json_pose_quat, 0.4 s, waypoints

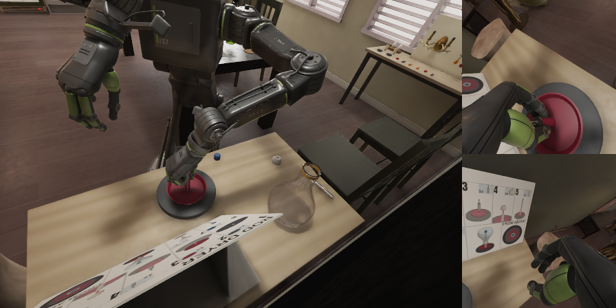R 561 13 1091, 0 -1 -100, 96 -27 0, 19, tips 15 30 124, 24 64 125, 6 64 125, -10 40 66, -21 39 59. L 481 148 842, -9 19 -98, -43 88 21, 11, tips 17 -32 124, 24 -57 125, 6 -61 125, -10 -42 56, -22 -42 51. Base. Camera 869 276 1379, -70 -1 -71, -15 98 13
{"right": {"position": [0.561, 0.013, 1.091], "rotation": [0.002, 0.798, 0.603, -0.005], "gripper": 0.019, "thumb": [0.015, 0.030, 0.124], "index": [0.024, 0.064, 0.125], "middle": [0.006, 0.064, 0.125], "ring": [-0.010, 0.040, 0.066], "little": [-0.021, 0.039, 0.059]}, "left": {"position": [0.481, 0.148, 0.842], "rotation": [0.023, 0.223, -0.969, -0.104], "gripper": 0.011, "thumb": [0.017, -0.032, 0.124], "index": [0.024, -0.057, 0.125], "middle": [0.006, -0.061, 0.125], "ring": [-0.010, -0.042, 0.056], "little": [-0.022, -0.042, 0.051]}, "base": [0.000, 0.000, 0.000]}

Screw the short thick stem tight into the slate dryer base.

{"right": {"gripper": 0.020, "middle": [0.006, 0.063, 0.126]}, "left": {"position": [0.482, 0.146, 0.843], "rotation": [-0.018, -0.162, -0.981, -0.102], "gripper": 0.000, "thumb": [0.014, -0.052, 0.117], "index": [0.022, -0.050, 0.122], "middle": [0.006, -0.053, 0.122], "little": [-0.021, -0.042, 0.051]}}
